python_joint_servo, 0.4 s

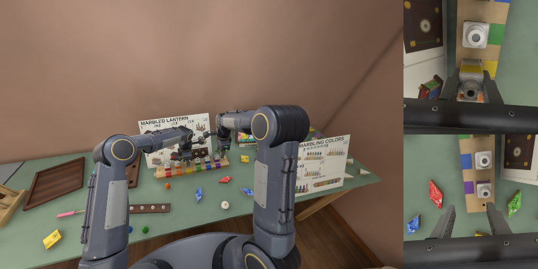R joints -18 36 -24 89 -7 57 -88, 514 -224 148, 0 0 -100, 100 0 0, 48. L joints -16 65 19 68 -40 65 -42, 545 -37 73, 0 0 -100, -100 0 0, 31. Torso joints 574. Base. Camera 56 -19 734, 72 -16 -67, -21 -98 0
right.servo_j([-0.322, 0.632, -0.423, 1.551, -0.121, 0.996, -1.530])
right.gripper.move(0.048)
left.servo_j([-0.275, 1.126, 0.334, 1.185, -0.689, 1.133, -0.737])
left.gripper.move(0.031)
torso.move(0.574)
base.move(0.000, 0.000, 0.000)

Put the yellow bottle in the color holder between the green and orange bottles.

left.servo_j([-0.273, 1.141, 0.327, 1.187, -0.696, 1.115, -0.733])
left.gripper.move(0.026)
